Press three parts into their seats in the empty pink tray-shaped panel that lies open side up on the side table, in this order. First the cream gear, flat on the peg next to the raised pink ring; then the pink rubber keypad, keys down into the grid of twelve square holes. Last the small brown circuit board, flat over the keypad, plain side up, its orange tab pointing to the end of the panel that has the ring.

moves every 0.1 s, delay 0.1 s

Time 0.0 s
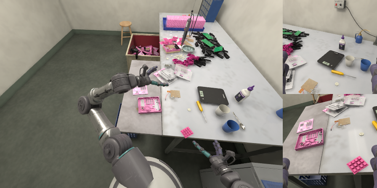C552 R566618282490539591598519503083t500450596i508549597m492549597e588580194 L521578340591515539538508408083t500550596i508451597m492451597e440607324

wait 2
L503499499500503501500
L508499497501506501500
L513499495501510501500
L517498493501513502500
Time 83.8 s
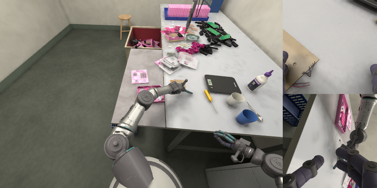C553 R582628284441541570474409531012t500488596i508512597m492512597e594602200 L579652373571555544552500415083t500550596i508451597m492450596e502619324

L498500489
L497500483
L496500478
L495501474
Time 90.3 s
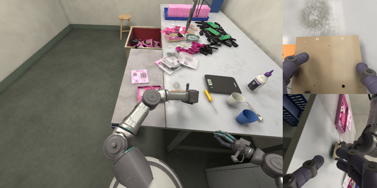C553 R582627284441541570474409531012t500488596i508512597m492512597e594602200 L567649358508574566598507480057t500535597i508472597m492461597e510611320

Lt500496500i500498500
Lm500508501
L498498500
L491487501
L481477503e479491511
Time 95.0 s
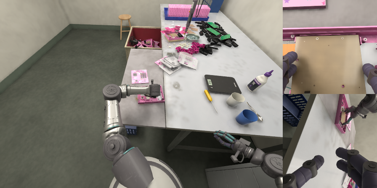C553 R582628284441541570474409531012t500488596i508512597m492512597e594602200 L516652367497579562600506497070t500541596i508461597m492459597e463612328

L500495500
L499495500
L499496500
hold
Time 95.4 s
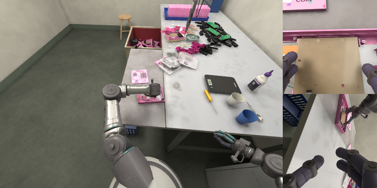C553 R582628284441541570474409531012t500488596i508512597m492512597e594602200 L516650367497579562600506497069t500541596i508461597m492460597e463611328

hold
hold
L500500500504500501500t500497500i500502499m500504500
L499500500507500502500t500495500i500504499m500506500
hold
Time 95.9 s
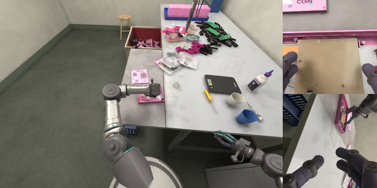C553 R582628284441541570474409531012t500488596i508512597m492512597e594602200 L516650367497577564600506498068t500540596i508461597m492461597e463611328

Lt500496500i500505500m500505500
hold
L500501500t500498500
L500503500t500498500
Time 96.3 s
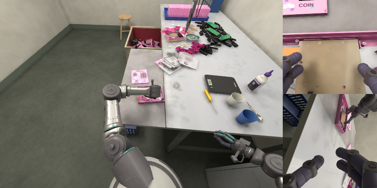C553 R582628284441541570474409531012t500488596i508512597m492512597e594602200 L515650367496575567600508498057t500535596i508466597m492467596e463611328

L500504500t500495501i500506500m500505500
L500505499t500500501i500501500m500500501
L500506499t500499500m500499500
hold
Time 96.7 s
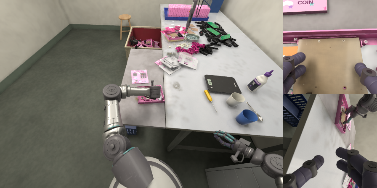C553 R582628284441541570474409531012t500488596i508512597m492512597e594602200 L516651367496574567600507498051t500532596i508470597m492470597e463612328

hold
L499500500t500502500
L499495500m500498501
L500486500
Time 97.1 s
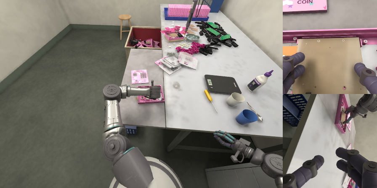C553 R582628284441541570474409531012t500488596i508512597m492512597e594603200 L515651367496575567600508498053t500533596i508468597m492468596e463612328

L500480500m500500501
L500479500m500501500
L500480500
L500484500
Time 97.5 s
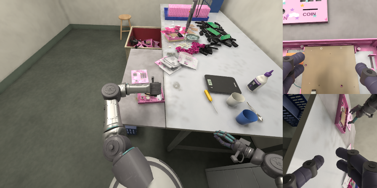C553 R582628284441541570474409531012t500488596i508512597m492512597e594602200 L516643367496575566600507498054t500533596i508468597m492467597e463610328

L500489500
L500494500
L500498499
hold
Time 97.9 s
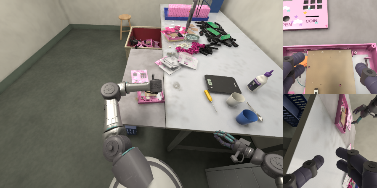C553 R582628284441541570474409531012t500488596i508512597m492512597e594602200 L516639367496575566600508498054t500534596i508468597m492468597e463608328

hold
Rt500499500i500501500m500501500 L490490493t500501500i500498500m500498500
Rt500495500i500504500m500504500 L480480486t500505500i500494500m500494500
Rt500492500i500508500m500508500 L474474481t500508500i500491500m500491500
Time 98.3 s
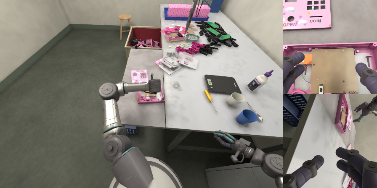C553 R582628284441541570474409531013t500488596i508512597m492512597e594602200 L512636365496575566600507498055t500534596i508468597m492467597e461608327

Rt500489500i500511500m500511500 L472473480t500511500i500489500m500489500
Rt500488500i500512500m500512500 L476476482t500510501i500488500m500488500
Rt500488500i500512500m500512500 L482482487t500508501i500490500m500491500
Rt500488500i500512500m500512500 L490491493t500506500i500494500
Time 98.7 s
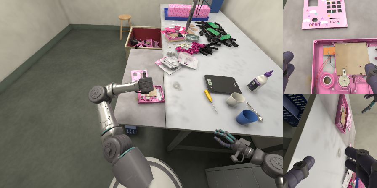C553 R582628284441541570474409531036t500476596i508523597m492523597e595602200 L502625357496574567600507498080t500546597i508454597m492454597e451609324

Rt500488500i500513500m500513500 Lt500503499
Rt500488499i500513499m500513499
Rt500488499i500513499m500513499
Rt500490500i500512499m500512499
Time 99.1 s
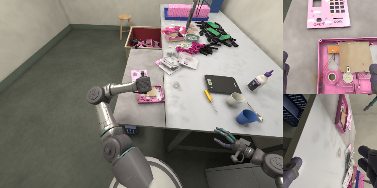C553 R582628284441541570474409531064t500462596i508537597m492537597e594602200 L500624356496575566600508498083t500549596i508450597m492451597e449609323

Rt500489500i500510500m500510500
Rt500493500
Ri500503500
hold
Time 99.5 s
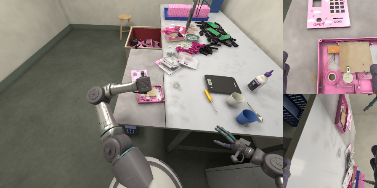C553 R582628284441541570474409531083t500451596i508549597m492549597e594602200 L500624356496575566600508498083t500550596i508451597m492451597e449609323

hold
hold
hold
hold
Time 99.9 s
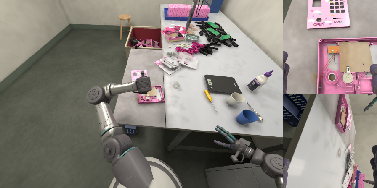C553 R582628284441541570474409531083t500450596i508549597m492549597e594602200 L500624356496575566600508498083t500550596i508451597m492451597e449609323

hold
hold
hold
hold
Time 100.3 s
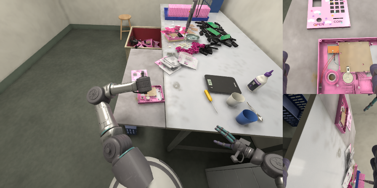C553 R582628284441541570474409531083t500450596i508549597m492549597e594602200 L500624356496575566600508498083t500550596i508451597m492451597e449609323

done
